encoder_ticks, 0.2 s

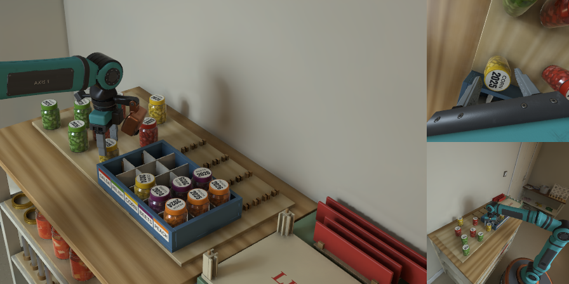R joints -24 1 102 0 77 60, 609 244 92, 0 0 -100, 59 81 0, 67. Camera 371 -1114 946, 32 79 -53, 93 -36 3
1774,2056,3208,2046,2926,2733,67

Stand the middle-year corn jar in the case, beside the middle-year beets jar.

1775,2056,3206,2046,2928,2733,33
